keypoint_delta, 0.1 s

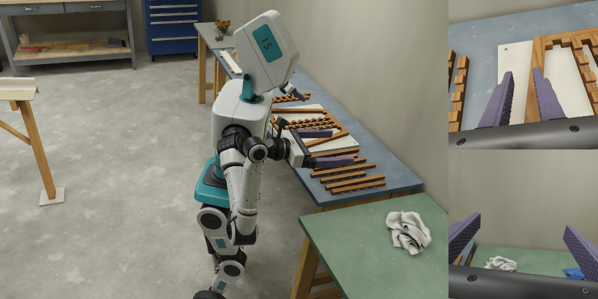R 365 637 919, 98 7 20, 20 1 -98, 128. L 502 1037 1993, 75 63 22, 28 0 -96, 29. Base. Camera 1130, 2 58 81, 100 -4 0

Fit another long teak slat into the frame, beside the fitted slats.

L474499543502498503502497503 B500500500
